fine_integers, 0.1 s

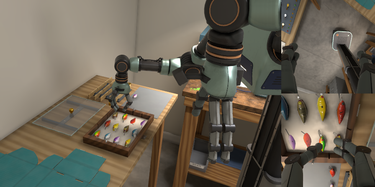R 453 -410 70, 0 0 -100, 92 -39 0, 24, tips 0 -21 145, 12 20 146, -12 20 147. L 314 325 461, 0 0 -100, 0 -100 0, 126, tips 0 75 145, 12 -74 147, -12 -74 147. Base. Camera 504 750 763, -11 -88 -46, -99 9 7
45283,-40974,6983,-26151,-17390,-26,2362,0,-2086,14538,1152,2002,14646,-1151,1971,14686,31424,32528,46094,31414,-6,-26,12610,0,7513,14545,1152,-7408,14653,-1152,-7408,14653,0,0,0

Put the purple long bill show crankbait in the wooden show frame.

42659,-47324,6992,-26155,-17391,1,2340,0,-2098,14536,1152,1963,14638,-1152,1940,14678,31431,32625,46067,31416,-5,-45,12610,0,7515,14544,1151,-7409,14653,-1151,-7409,14653,-9,-6,-1
